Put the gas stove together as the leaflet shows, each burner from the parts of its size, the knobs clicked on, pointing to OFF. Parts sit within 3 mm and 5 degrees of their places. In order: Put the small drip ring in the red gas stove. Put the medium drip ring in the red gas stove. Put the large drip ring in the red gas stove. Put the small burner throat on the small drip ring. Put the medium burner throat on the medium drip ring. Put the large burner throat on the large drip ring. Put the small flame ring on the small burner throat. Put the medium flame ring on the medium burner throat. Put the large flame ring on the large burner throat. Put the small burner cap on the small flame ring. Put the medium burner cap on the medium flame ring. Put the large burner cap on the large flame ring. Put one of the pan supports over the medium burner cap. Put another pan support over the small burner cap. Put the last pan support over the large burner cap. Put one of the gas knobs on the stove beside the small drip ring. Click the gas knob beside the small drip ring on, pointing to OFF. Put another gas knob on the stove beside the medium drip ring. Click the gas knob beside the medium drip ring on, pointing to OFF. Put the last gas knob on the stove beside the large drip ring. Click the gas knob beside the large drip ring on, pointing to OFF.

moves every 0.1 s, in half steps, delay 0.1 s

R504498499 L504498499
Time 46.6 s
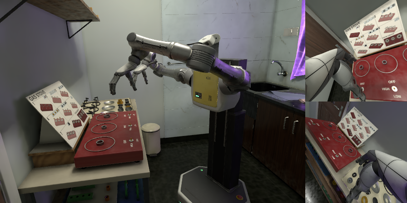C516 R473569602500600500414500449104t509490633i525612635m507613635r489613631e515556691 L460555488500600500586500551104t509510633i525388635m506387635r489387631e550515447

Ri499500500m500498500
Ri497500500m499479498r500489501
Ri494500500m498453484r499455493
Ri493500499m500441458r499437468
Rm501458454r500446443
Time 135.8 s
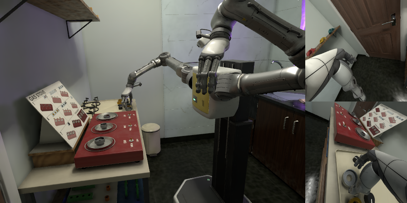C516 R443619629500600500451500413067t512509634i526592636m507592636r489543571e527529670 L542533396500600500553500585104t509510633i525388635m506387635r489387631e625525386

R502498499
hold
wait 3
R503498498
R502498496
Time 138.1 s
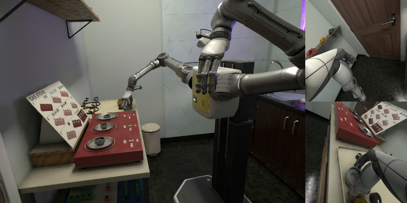C516 R443626629500600500451500413061t512511634i526589636m507589636r489543571e524530669 L542533396500600500553500585104t509510633i525388635m506387635r489387631e625525386

Rt501504500i500495500m500495500
Rt501504500i500495500m500495500
Rt500499500i500495500m500500499
Rt500505500i500498500m500498499
Rt501511499i499497499m500496499r500501498
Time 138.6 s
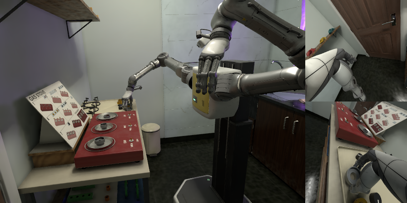C516 R443626629500600500451500413056t512512634i526584636m507585635r489543571e524530669 L542533396500600500553500585104t509510633i525388635m506387635r489387631e625525386

Rt501517498i499495499m499493499r500500497
R502494499t501515498i499494499r500500497
R500476497t501515498i499492499m500491498r500500497
R498456491t501515498i499491499r500500497
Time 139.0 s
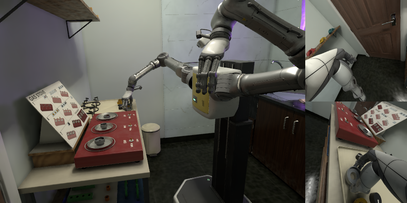C516 R443624629500600500451500413053t513515634i526585635m506585635r489543567e525530669 L542533396500600500553500585104t509510633i525388635m506387635r489387631e625525386

R491442467500502500500t501515498r500500497
R481440440500504500500t501515498r500501497
R473444416500506500500t501515498i499492499r500501497
R467450405500508500500t501515498r500501497
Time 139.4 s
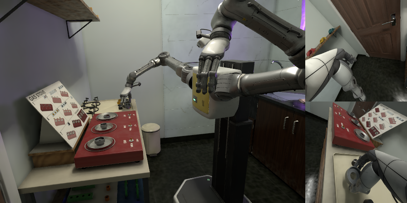C516 R440614620500600500450500414053t513515634i526584635m507584635r489544564e524527668 L543533396500600500553500585104t509510633i525388635m506387635r489387631e625525386

R465456399498510501500t500515498e454482472
R466458396498510501500t500515498r500501498
R467460395500510503500t500515498
R466464396501510502500t500515498r500502499
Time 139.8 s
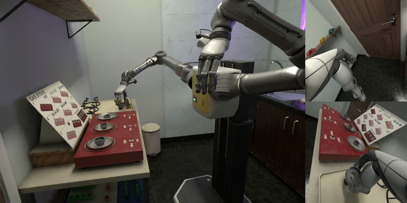C516 R432605597500600500443501418053t513515634i526584635m507584635r489545561e514524661 L542533396500600500553500585104t509510633i525388635m506387635r489387631e625525386

R466466396498510501500t500515498
R466468396498510501500t500515498e437480442
R465472394498510501500t500515498e437478435
R465474394498510501500t500515498e436482430
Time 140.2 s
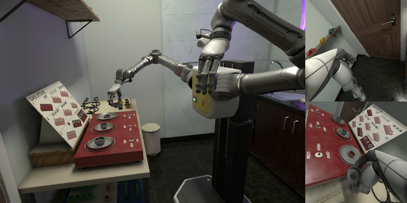C516 R425599578500600500439501421053t513515634i526584635m507584635r489547560e502520650 L542533396500600500553500585104t509510633i525388635m506387635r489387631e625525386

R466482400498510501500t500515498e440490432
R471492410500508503500t500515498e446492433
R475506426500506503500t500515498
R481518444t500515498
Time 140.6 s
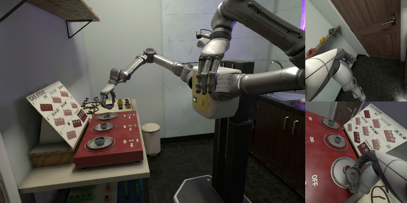C516 R418597558500600500434500425053t513515634i526584635m507584635r489547560e491518637 L542533396500600500553500585104t509510633i525388635m506387635r489387631e625525386

R488528467500502500500t500515498
R495526484t500515498
R500520497t500515498
R501510502t500515498
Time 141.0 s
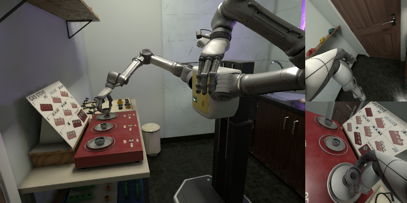C516 R416602551500600501433501426053t513515634i526584635m507584635r489547560e487521632 L542533396500600500553500585104t509510633i525388635m506387635r489387631e625525386

R502502503498500501500t500515498
Rt500515498
Rt500515498
Rt500515498
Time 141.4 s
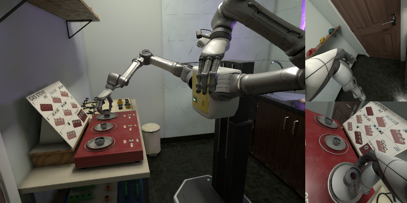C516 R416603551500600500433500426053t513515634i526584635m507584635r489547560e487521633 L542533396500600500553500585104t509510633i525388635m506387635r489387631e625525386

Rt500515498
Rt499515498
R502500503t499515498
Rt499515498
Rt499515498
Rt499515498
Rt499515498
Rt499515498
R502498503504500505500t499515498
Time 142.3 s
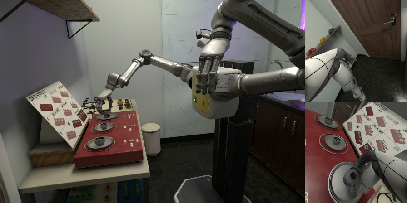C516 R416603551500600500433500426053t513515634i526584635m507584635r489547560e487521633 L542533396500600500553500585104t509510633i525388635m506387635r489387631e625525386

R504500502512500513500t499515498
R506504501516500518500t499515498
R508506497515500517500t499515498
R508506497508500511500t499515498
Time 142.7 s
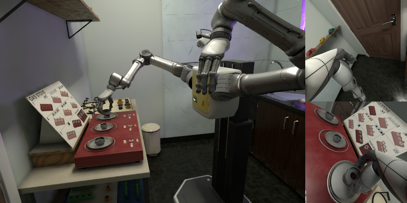C516 R416604551489599510433500426053t513515634i526584635m507584635r489547560e487522633 L542533396500600500553500585104t509510633i525388635m506387635r489387631e625525386

R508504497504500505500t499515498i500493499e495502494
R506504498499500498500t499515498e497496492
R501502502495500494500t499515498
R498504504490500490500t499515498
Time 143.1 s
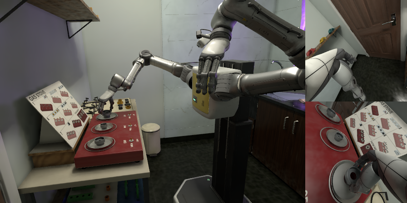C516 R416605551490599510433500426053t513515634i526584635m507584635r489547560e486522632 L542533396500600500553500585104t509510633i525388635m506387635r489387631e625525386

R496508508488500487500t499515498
R496510508488500487500t499515498
R496510508490500490500t499516498
R498508504492500493500t499516498
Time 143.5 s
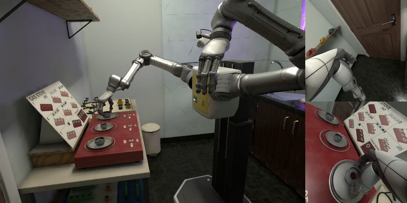C516 R416607552499600502433500426053t513515634i526584635m507584635r489547560e486522632 L542533396500600500553500585104t509510633i525388635m506387635r489387631e625525386

Rt499516498
Rt499515498
Rt499516498
R502498503t499516498
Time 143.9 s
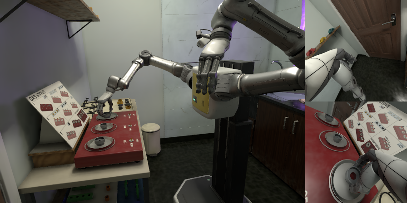C516 R415608552500600500433500426053t513515634i526584635m507584635r489547560e486522632 L542533396500600500553500585104t509510633i525388635m506387635r489387631e625525386

Rt499508500i499496500m500496500
R501496502t500499500i500499500m500499500
Ri500501500m500501500
R501496502
R502496503t500500499i500502500m500501500
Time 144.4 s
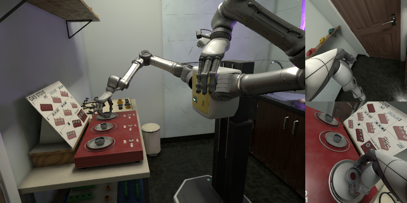C516 R415608552500600500433500426057t512512634i526585635m507586635r489547560e486522632 L542533396500600500553500585104t509510633i525388635m506387635r489387631e625525386

Rt500499500m500501500
R503496500t499495500i500505500m500505500
Rt499493500i500509500m500509500r500498505
Rt499494500i499510500m500509500r500497507
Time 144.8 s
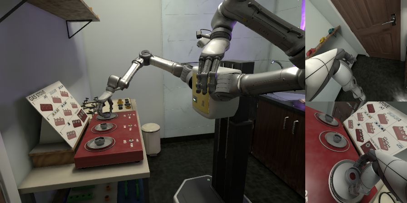C516 R415607552500600500433500426069t512507634i526592635m507592635r489545563e486522632 L542533396500600500553500585104t509510633i525388635m506387635r489387631e625525386

Ri499506500m500506500r500497507
Rr500499506
R502486503t501506500i500495500m500495500r500500504
R502464503t502510500i500491500m500491500r500500503
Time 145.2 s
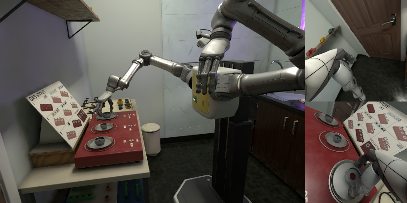C516 R415607552500600500433500426073t511506634i526595635m507595635r489543570e486522632 L542533396500600500553500585104t509510633i525388635m506387635r489387631e625525386

R501448519500502500500t502513500i500489500m500488500
R500446550500504500500t500501500i500499500m500499500e529474526
R500462584500510500500t501513499i499494500m499494499r500500499e539482543
R499478607500516500500t500499500i500498500m500498500r500501500e545494554
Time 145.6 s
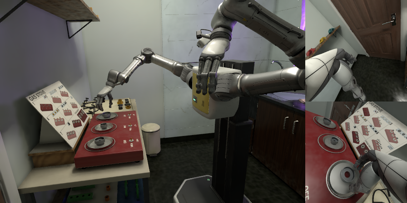C516 R415597563500600500429500429050t513519634i525586636m507585635r489543571e492517638 L542533396500600500553500585104t509510633i525388635m506387635r489387631e625525386

R499494617500522500500t500503500i500495500m500495500r500500501e547504557
R498504618500526500500t500509499i500494499m500495499r500500499e545510554
R498510618500526500500t502528494i499486498m499488497r500500497e544512550
R498512618502526499500t500499500i500499500m500499500r500499500e542510544
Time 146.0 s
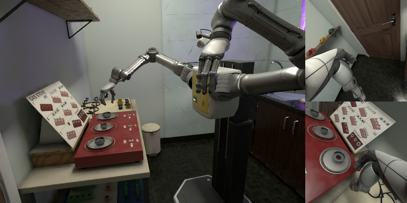C516 R414597585500600500419500441033t515529633i525578635m507578634r489544570e502519650 L542533396500600500553500585104t509510633i525388635m506387635r489387631e625525386

R499514617502528499500i501504501m500504502r500500501
R498514616500528500500t497484503r500500502
R498516616500528500500
R498516616501526502500i500501500m500501500
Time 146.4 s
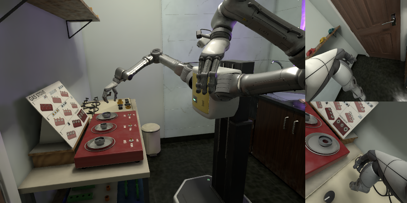C516 R414601611500600499408500460046t513520634i526582636m507582636r489544571e511522658 L542533396500600500553500585104t509510633i525388635m506387635r489387631e625525386

R498516616503526500500e529508523
R498516616500526500500e526506518
R498514616500528500500e522508516
R498516616503528500500e519512516
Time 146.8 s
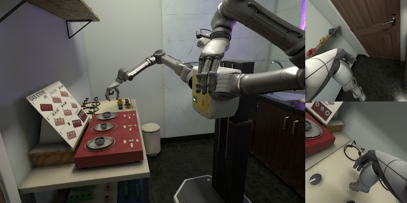C516 R413605635500600499402500478047t513519634i526582636m507582636r489544571e517524663 L542533396500600500553500585104t509510633i525388635m506387635r489387631e625525386

R498516616503528500500e514510512
R498516616500526500500e509510508
R499516617500526500500e504510505
R498514616501526502500e500510503
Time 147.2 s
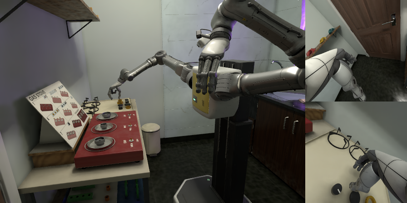C516 R412608656500600499400500495047t513519634i526582636m507582636r489544571e520526665 L542533396500600500553500585104t509510633i525388635m506387635r489387631e625525386

R498514616503528500500e494510499
R498516616503528500500e485512496
R497518614503528500500e480516493
R497518614501526502500e473520490
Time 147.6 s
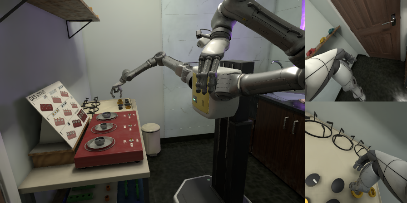C516 R412612680500600500401500514047t513519634i526582636m507582636r489544571e518528665 L542533396500600500553500585104t509510633i525388635m506387635r489387631e625525386

R499518610501524502500e467526489
R499518603503522500500e463532487
R498518591502516499500e459542485
R497518577502510499500e463546483
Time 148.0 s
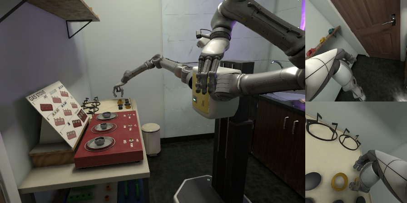C516 R411616703500600499404501530047t513519634i526582636m507582636r489544571e511535663 L542533396500600500553500585104t509510633i525388635m506387635r489387631e625525386

R500518557e465544486
R501518539501502502500
R501512522
R502508509
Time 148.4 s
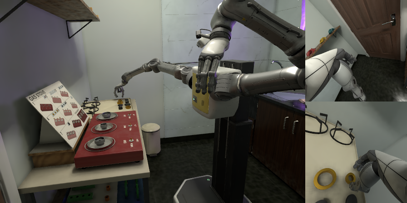C516 R411620711500600499405500531047t513519634i526582636m507582636r489544571e506542661 L542533397500600500553500585104t509510633i525388635m506387635r489387631e625525386

R501504502
hold
hold
hold
hold
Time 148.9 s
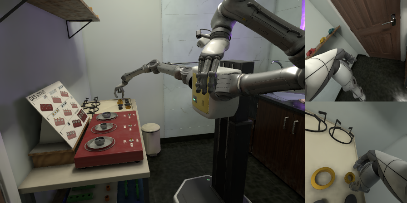C516 R411621711500600500405500531047t513519634i526582636m507582636r489544571e506543661 L542533396500600500553500585104t509510633i525388635m506387635r489387631e625525386

hold
R502496496
R504496495
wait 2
R502496499
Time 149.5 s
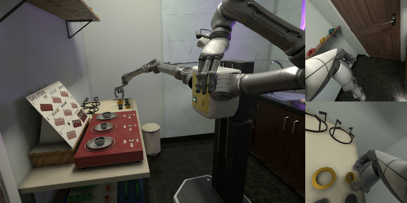C516 R411621711500600500405500531047t513519634i526582636m507582636r489544571e506543661 L542533396500600500553500585104t509510633i525388635m506387635r489387631e625525386

R502500499
R502514499
R500528497
R502534499
R502528499
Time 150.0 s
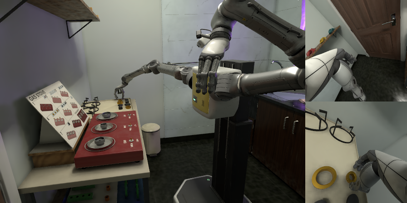C516 R410625710500600500405500531047t513519634i526582636m507582636r489544571e505546660 L542533396500600500553500585104t509510633i525388635m506387635r489387631e625525386

R503516500
R502504499
hold
R503496498
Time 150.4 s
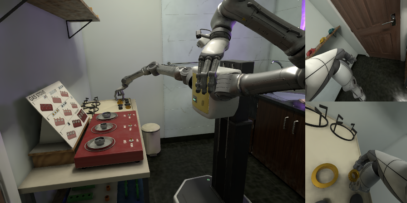C516 R410628711500600500405500531047t513519634i526582636m507582636r489544571e504548660 L542533397500600500553500585104t509510633i525388635m506387635r489387631e625525386

hold
hold
Rt500502500i500498500m500498500
Rt501505500i500494500m500494500
Rt501505500
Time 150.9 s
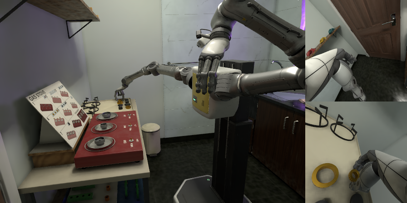C516 R411628711500600500405500531045t514520634i526581636m507582636r489544571e504547660 L542533396500600500553500585104t509510633i525388635m506387635r489387631e625525386

Rt501505500i500494500m500494500
Rt501504500i500494500m500494500
Rt500499500i500494500m500494500
Rt500503499i500498499m500498499
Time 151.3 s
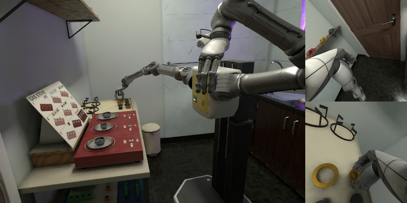C516 R411628711500600500405500531034t514524634i526575636m507575636r489544571e504547660 L542533396500600500553500585104t509510633i525388635m506387635r489387631e625525386

Rt501510498i499497499m500498498r500500498
Rt502518496i499496498m500496497r500500497
Rt501516497i499494499r500500497
R502492499t501515497i499492498m500493498r500500497
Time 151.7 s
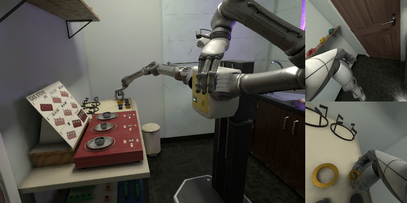C516 R411628711500600500405500531033t515526634i526575635m507575635r489544569e504548660 L542533397500600500553500585104t509510633i525388635m506387635r489387631e625525386

R502474496t501514497r500500497
R503454488t501514497r500500497
R505444459502498499500t501514497r500500497
R505444426502494499500t501514497r500501497e534426510
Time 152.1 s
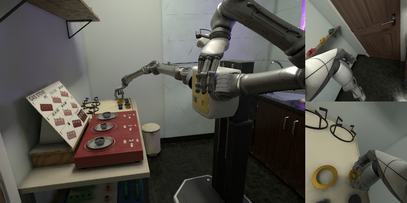C516 R411622708500600500405500531032t515526634i526575635m507575635r489544565e508541661 L542533397500600500553500585104t509510633i525388635m506387635r489387631e625525386

R508454400500490500500t501514497r500501497e544432512
R510464388498486501500t501514497r500501497e547454517
R511472383498482501500t501514497r500501498e542468516
R509474384498478501500t501514497
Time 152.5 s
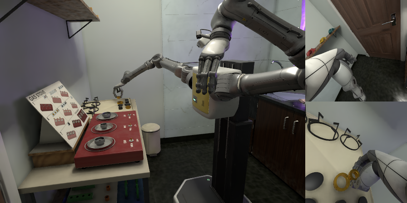C516 R412615689500600501403500523032t515526634i526574635m507575635r489545562e517530665 L542533396500600500553500585104t509510633i525388635m506387635r489387631e625525386

R511478383497476500500t501514497r500502499
R509480381499476498500t501514497
R509480381499478498500t501514497
R508482382500478500500t501514497
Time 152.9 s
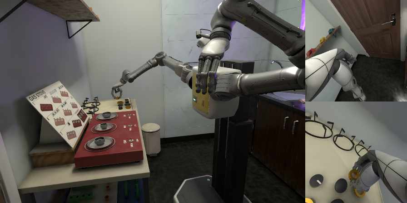C516 R413611665500600501400500508032t515526634i526574635m507575635r489547560e521527666 L542533396500600500553500585104t509510633i525388635m506387635r489387631e625525386

R508482382498476501500t501514497e492490493
R508482382497476500500t501514497e486486488
R508480382499476498500t501514497
R509482384499478498500t501514497
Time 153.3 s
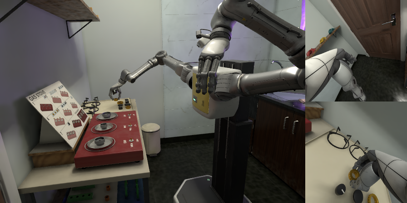C516 R415607638500600501401500489032t515526634i526574635m507575635r489547560e520525665 L542533396500600500553500585104t509510633i525388635m506387635r489387631e625525386

R509482384500478500500t501514497
R507482385498478501500t501514497
R508482382497476500500t501514497
R509482384499476498500t501514497e459484468
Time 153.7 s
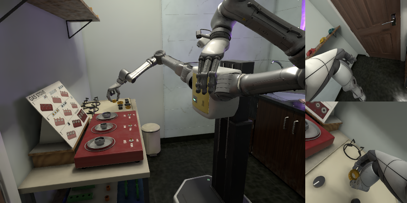C516 R416604617500600501403500476032t515526634i526574635m507575635r489547560e514524661 L542533396500600500553500585104t509510633i525388635m506387635r489387631e625525386

R508482382500476500500t501514497e456482463
R509482384500478500500t500514497e456484460
R509482384497478500500t500514497e455488459
R509480384497478500500t500514497e454486454
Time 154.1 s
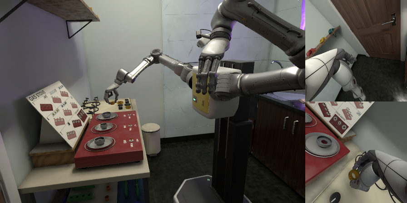C516 R417601593500600501408500460032t515526634i526574635m507574635r489547560e506520654 L542533396500600500553500585104t509510633i525388635m506387635r489387631e625525386

R507480385500476500500t500514497
R507482385500476500500t500514497
R507482385500478500500t500514497
R509482387498478501500t500514497e453486436
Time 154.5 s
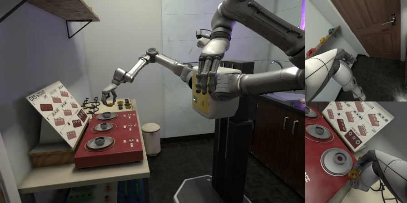C516 R418597569500600501416501446032t515526634i526574635m507574635r489547560e496518643 L542533396500600500553500585104t509510633i525388635m506387635r489387631e625525386

R510482386498478501500t500514497e455484432
R510482386498478501500t500514497e454486427
R509484384500478500500t500514497e455488422
R507484385498478501500t500514497e458492419
